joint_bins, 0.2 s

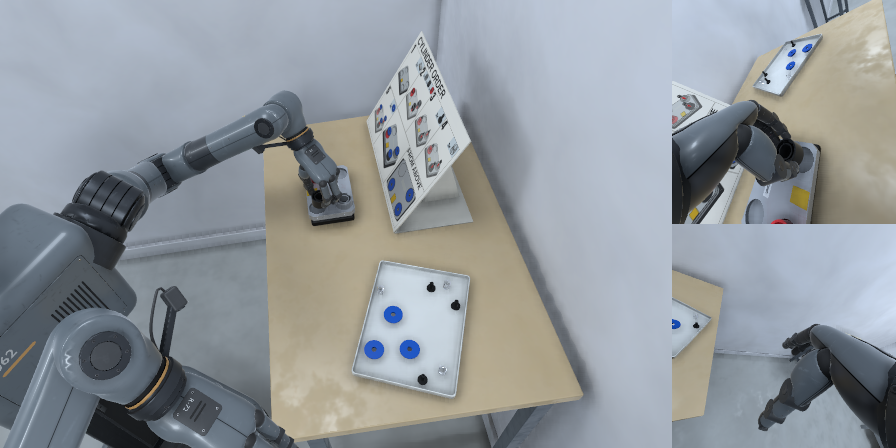R joints 82 44 -46 121 65 -111 82, 505 -3 309, 0 0 -100, 100 0 0, 96, tips 17 -13 122, 29 106 123, 6 107 125, -18 107 121. L joints -36 41 56 124 82 -89 -29, 284 555 76, -5 1 -100, -96 27 5, 33, tips 17 -20 123, 26 -70 125, 6 -70 125, -14 -43 56. Torso joints 609. Base. Camera 725 -72 915, -34 53 -78, 89 45 -9

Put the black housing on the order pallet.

128 128 128 128 128 128 128 255 128 128 128 128 128 128 128 128 128 128 128 128 125 135 120 129 121 123 135 49 128 128 128 128 128 128 128 128 128 128 128 128 128 128 128 128
